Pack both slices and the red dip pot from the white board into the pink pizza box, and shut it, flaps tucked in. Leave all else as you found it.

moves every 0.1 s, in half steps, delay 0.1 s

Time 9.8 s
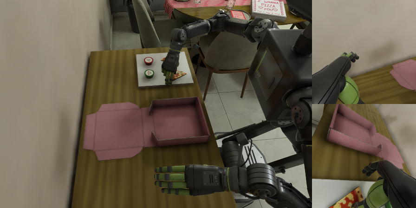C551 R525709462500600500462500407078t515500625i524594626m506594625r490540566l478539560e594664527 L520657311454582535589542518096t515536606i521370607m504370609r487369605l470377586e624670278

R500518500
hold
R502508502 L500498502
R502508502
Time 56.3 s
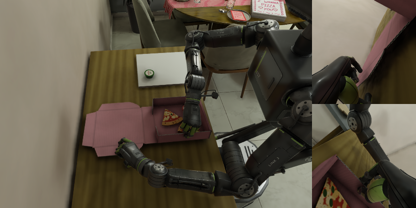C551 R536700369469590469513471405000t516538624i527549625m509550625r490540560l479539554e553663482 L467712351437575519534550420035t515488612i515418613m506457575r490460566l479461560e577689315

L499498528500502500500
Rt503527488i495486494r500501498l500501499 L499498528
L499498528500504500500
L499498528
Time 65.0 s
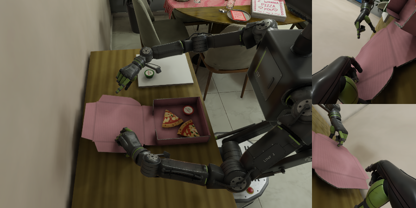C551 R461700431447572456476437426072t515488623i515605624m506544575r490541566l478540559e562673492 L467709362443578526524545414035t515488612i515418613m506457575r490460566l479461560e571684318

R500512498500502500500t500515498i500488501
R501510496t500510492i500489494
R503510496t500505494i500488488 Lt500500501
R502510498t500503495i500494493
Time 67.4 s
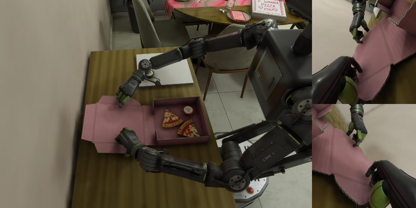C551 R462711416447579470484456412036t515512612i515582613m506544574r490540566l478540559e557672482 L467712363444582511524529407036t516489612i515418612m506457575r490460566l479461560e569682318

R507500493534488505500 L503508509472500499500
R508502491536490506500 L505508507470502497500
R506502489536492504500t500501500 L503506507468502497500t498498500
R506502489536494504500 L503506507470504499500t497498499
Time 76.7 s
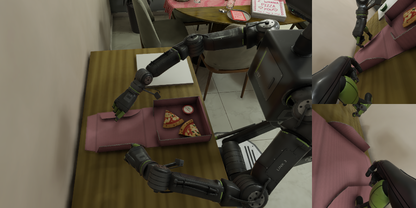C551 R461714401457590494460475412035t517513612i515582613m506544574r490540566l478540559e549660470 L485706337473594520546531417035t515488612i515418613m506457575r490460566l479461560e580678301

Rt500498500 L514502476511496494500
Rt500498501 L508500491503498496500
hold
Rt500498501
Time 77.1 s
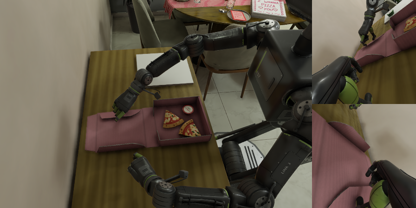C551 R461714401457590494460475412035t516512611i515582613m506544574r490540566l478540559e549660470 L487707333476594526550534420035t515488612i515418613m506457575r490460566l479461560e581679300

L500498502500500500500
Rt500498501 Lt508496502i500495502m500500502
Lt533480502i501477503m499497520r500502508l500500502
Rt500498501 L502496502t551459492i505457497m497462548r498487538l499497521
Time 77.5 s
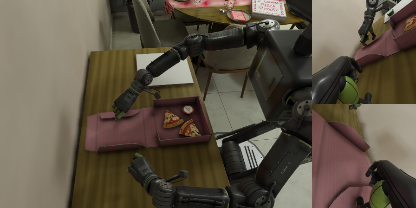C551 R461714401457590494460475412036t515512611i515582613m506544574r490540566l478540559e549660470 L487707333476594526550534420035t519487613i515415614m506457576r490460567l479461560e581679300

Lt548440476i507452488m497409538r493442553l491470543
Rt499498501 Lt521433464i508462482m499399510r493399525l482429532
Lt491443466i507483488r495412498l483424508
Lt485467479i505492493m501473483l487448487
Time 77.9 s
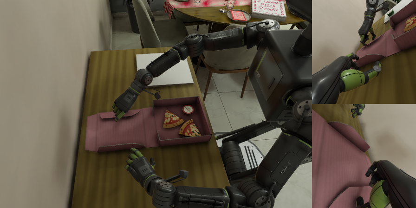C551 R461714401457590494460475412036t515512611i515582613m506544574r490540566l478540559e549660470 L487707333476594526550534420042t575420588i523362602m503365617r483387619l467416605e581679300

Lt484485492i503496496m501490491r500488491l498481488
Lt501499499m500493493r499493494l500493494
Lt524515499
Rt501498501 Lm500498498
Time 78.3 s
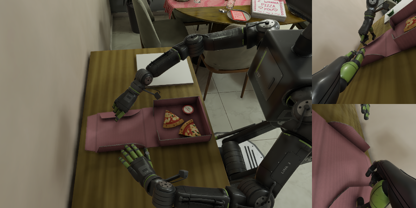C551 R461714401457590494460475412036t514512611i515582613m506544574r490540566l478540559e549660470 L487707333476594526550534420030t559398574i526357597m504348604r483359602l461381590e581679300

Lt524517497
Lt521519495
Lt519519494
Lt516518494
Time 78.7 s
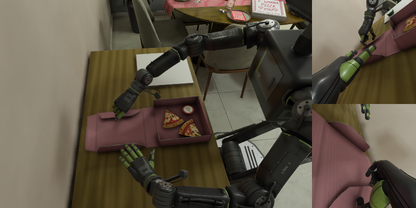C551 R461714401457590494460475412036t514512611i515582613m506544574r490540566l478540559e549660470 L487707333476594526550534420050t588417572i527356597m504346602r482356599l461379588e581679300

Lt513517494
Lt512519493
Lt511520493
Rt502498501 Lt510521492
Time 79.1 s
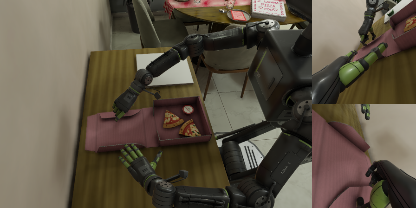C551 R461714401457590494460475412036t514512611i515582613m506544574r490540566l478540559e549660470 L487707333476594526550534420076t609442563i527356597m504346602r482356599l461379588e581679300

Lt508521492
Lt507521490
R504504503 Lt505522490
R503488505e497488506 L500504500500498500500t504522488
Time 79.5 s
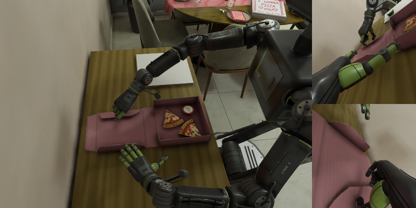C551 R461714401457590494460475412036t515512611i515582613m506544574r490540566l478540559e549660470 L487707333476594526550534420096t618464555i527356597m504346602r482356599l461379588e581679300

R505466509 L500512500t502522488
R515440510500498502500 L500520498502496498500t500522487
R529420511503494507500 L500524498502496498500t499517491
R549420510509490509500t500501500 L501528496502496498500t499511495
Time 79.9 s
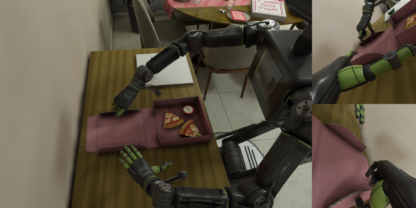C551 R462705403456590494461475411038t516510612i515582613m506544574r490540566l478540559e549652478 L487711332477594526552535422096t622494538i527356597m504346602r482356599l461379588e582680301

R570434505512486514500t499501500 L499526496502496498500
R571452501510486514500t499502500 L499524496502496500500t500502500
R555466501509490509500t499501500 L500516500502496500500
R532480501505494505500 L500510500
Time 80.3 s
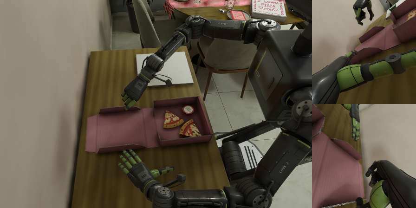C551 R475693404448585496472478407036t515511612i515582613m506544574r490540566l478540559e551645489 L486717331477593527554536424096t622500537i527356597m504346602r482356599l461379588e582682302

hold
R504498503
hold
hold
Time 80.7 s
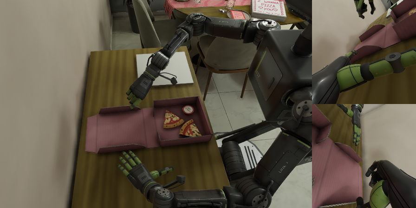C551 R477691404447585497473480406036t515512612i515582613m506544574r490540566l478540559e552645490 L486718331477593528555536425096t622499537i527356597m504346602r482356599l461379588e582682302

hold
hold
L504498501
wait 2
L502496502
Rt500499502i500502503m500500502
Rt501494507i501508508m500501515r500499505l500500501
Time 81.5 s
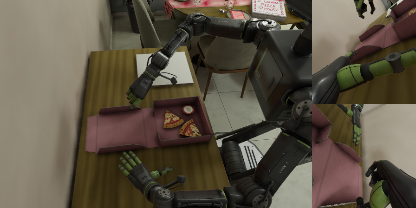C551 R477691404447585497473480406036t515511612i515582613m506544574r490540566l478540559e552644490 L486718331477593527555536425096t622499537i527356597m504346602r482356599l461379588e582682302

Rt501486511i503517511m498518538r499505532l502496517
Rt500481509i505519508m498549547r497535553l499514542
Rt497483505i505515504m498559535r498564547l494548546
Rt502490501m499547514r502558524l492563527
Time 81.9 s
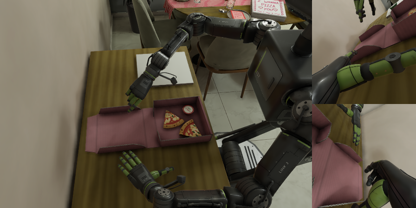C551 R477691404447585497473480406076t516495623i519602624m504572620r490555610l479541590e552644490 L486718331477593527555536425096t622499537i527356597m504346602r482356599l461379588e582682302

Rt500497500m500522501r498535504l493550504
Rt501499499r499514498l499521495
Rt499499500m501502500l500509496
Rl501505497
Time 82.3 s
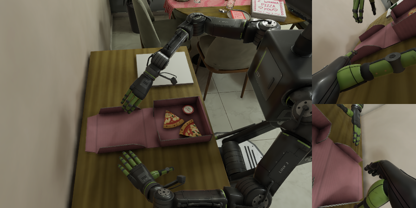C551 R477691404447585497473480406096t516489623i521606624m503606625r488605622l472599605e552644490 L486718331477593527555536425096t622499537i527356597m504346602r482356599l461379588e582682302

Rt500499500
hold
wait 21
R519498495500498502500t500514502i500485502m500491500r500490500l500492504 L504508503
R536500488501496506500t500517502i500483502m500488500r500487500l500490505 L506520503500498500500
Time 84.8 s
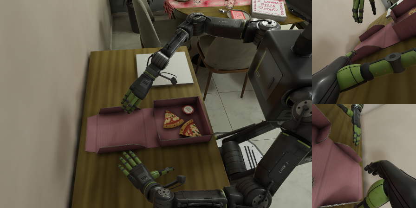C551 R477691404447585497473480406096t515488623i521606624m504606625r488607621l473602603e552644490 L486718331477593527555536425096t622499537i527356597m504346602r482356599l461379588e582682302

R554504480501494508500t500515501i500485501m500489500r500488500l500490505 L507526505
R565506472500490510500t500510500i500489500m500488500r500488500l500489503 L507526505500498500500
R572504467502488511500t500509500i500490500m500488500r500487500l500489501e509522509 L505524505500498500500
R576506468502490511500t500511500i500489500m500488500r500488500l500487500e509526508 L506524503500498500500
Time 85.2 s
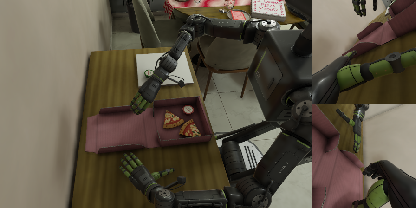C551 R489692398442581494481478404067t515506625i521586626m504591626r488590621l473588609e554650493 L487724331477593527556536425096t622499537i527356597m504346602r482356599l461379588e583685304

R576504468500490512500t500510500i500489500m500488500r500488500l500489500e508532501 L506524503500498500500
R574506467500490512500t500509500i500489500m500488500r500488500l500495500 L506522503500498500500
R574504467502488512500t500509500i500494500m500489500r500490500l500495500 L504510503
R576506468502488511500t500503500i500496500m500495500r500495500
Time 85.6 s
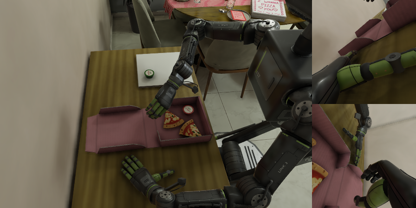C551 R503693392436576490488478403044t515517625i521574626m504577626r488577621l473576609e555655494 L488729332476593527557536426096t622499537i527356597m504346602r482356599l461379588e584686305

R576504468500490510500t500504500m500496500r500497500
R574506469500490512500t500505498i500496499m500498499r500499500 L502498502
R574506469502488512500t500502500i501500500m500498500
R574506467502488511500t500501500
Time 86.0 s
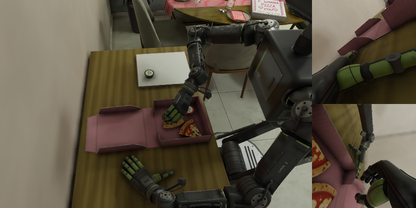C551 R519694385430570486498478402032t515523625i521569626m504570625r488571621l472573609e557663491 L488729332476593527557536426096t622499537i527356597m504346602r482356599l461379588e584686305

R576506468502490511500i500502500e501528472
R576506468500490512500e503530470
R574506469500490512500
R574506469502490511500
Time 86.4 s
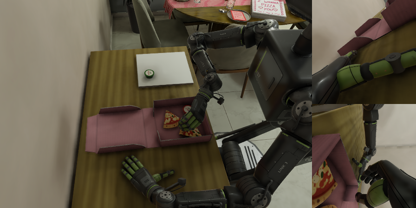C551 R534695377426564481508480402031t515524625i521570625m504570626r488571621l472573609e557670486 L488729332476593527557536426096t622499537i527356597m504346602r482356599l461379588e584686305

R572504469502490511500
R565504472500490510500
R552504478501492508500
R537502486501494506500
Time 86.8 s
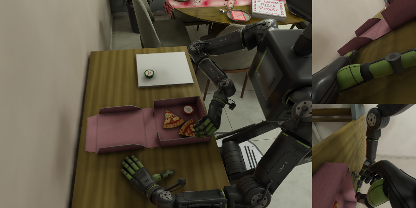C551 R549696370423559476516481403031t515524625i521570625m504570626r488571621l472573609e559677478 L488729332476593527557536426096t622499537i527356597m504346602r482356599l461379588e584686305

R519500495
hold
R502498502
hold
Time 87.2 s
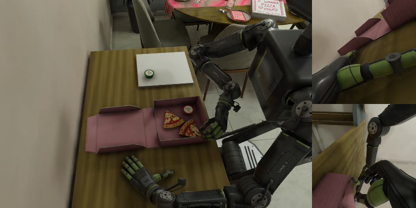C551 R554697368422557474519482404031t515524625i521570625m504570626r488571621l472573609e560679475 L488729332476593527557536426096t622499537i527356597m504346602r482356599l461379588e584686305

R502500500t500506500i500496500m500495500r500495500l500495500
R500512500
R496526501t500506500i500496500m500494500l500495500e505506505
R494534501t500505500i500496500m500494500r500495500l500495500
R494534501t500505500i500496500m500494500r500495500l500495500
